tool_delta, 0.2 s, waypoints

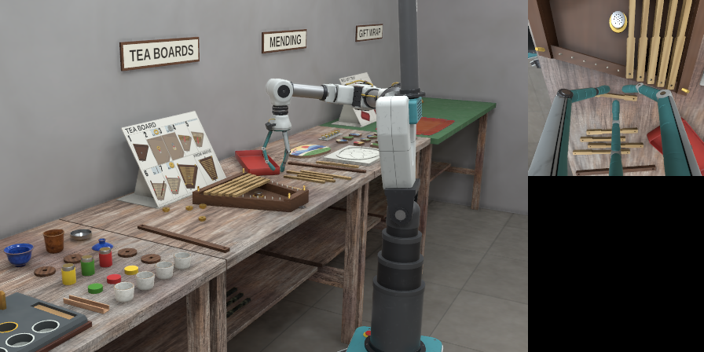R 61 598 2330, 0 100 0, -48 0 88, 27, tips 0 -20 200, 18 10 200, -17 10 199. Base. Camera 687, 0 26 97, 100 -1 0

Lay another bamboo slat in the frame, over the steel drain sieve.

R436521499500499527499t500501500i500500500m500500500 B500501500
